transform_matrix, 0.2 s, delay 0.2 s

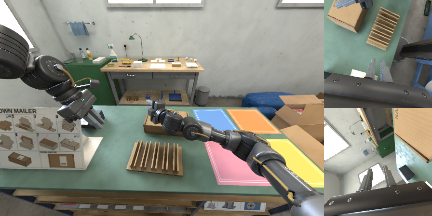R 608 134 207, 75 65 -15, -29 11 -95, 30. L 397 275 260, 5 -34 -94, -99 -17 1, 14. Base. Head 6 38. Camera 136 9 561, 78 8 -62, 10 -99 0
right matrix: 0.599 -0.290 0.746 0.608 -0.753 0.114 0.649 0.134 -0.274 -0.950 -0.150 0.207; gripper: 0.030
left matrix: 0.163 -0.985 0.053 0.397 -0.926 -0.171 -0.338 0.275 0.342 0.006 -0.940 0.260; gripper: 0.014
base: 0.000 0.000 0.000
head: 0.104 0.664

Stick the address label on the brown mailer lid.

right matrix: 0.599 -0.291 0.746 0.608 -0.752 0.114 0.649 0.135 -0.274 -0.950 -0.150 0.207
left matrix: 0.163 -0.985 0.053 0.397 -0.926 -0.171 -0.338 0.276 0.342 0.006 -0.940 0.260
base: 0.000 0.000 0.013
